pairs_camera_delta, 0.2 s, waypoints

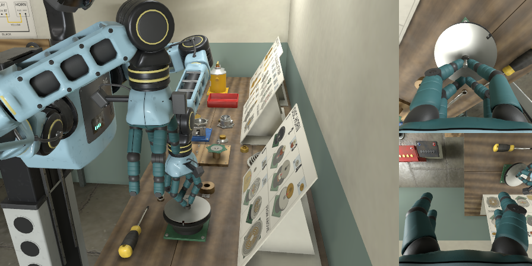R -69 52 602, 3 91 41, 13 -41 90, 112, tips 19 -66 131, 19 66 131, -19 66 131, -19 -66 131. L -44 170 988, 3 91 41, -82 26 -51, 3, tips 19 9 131, 19 -10 132, -19 -6 130, -19 6 130. Base. Camera 644, -3 -91 -41

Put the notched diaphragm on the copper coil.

R: position x=+0 y=+0 z=+0 thumb thumb_x=+0 thumb_y=+0 thumb_z=+0 index index_x=+0 index_y=+0 index_z=+0 middle middle_x=+0 middle_y=+0 middle_z=+0 ring ring_x=+0 ring_y=+0 ring_z=+0 | L: position x=-1 y=+2 z=+1 rotation rx=+0.1 ry=-0.8 rz=-0.2 grip=-3 thumb thumb_x=+0 thumb_y=-7 thumb_z=-3 index index_x=+0 index_y=+10 index_z=-4 middle middle_x=+0 middle_y=+6 middle_z=-2 ring ring_x=+0 ring_y=-6 ring_z=-2 | base forward=+0 left=+0 turn_left=+0.0
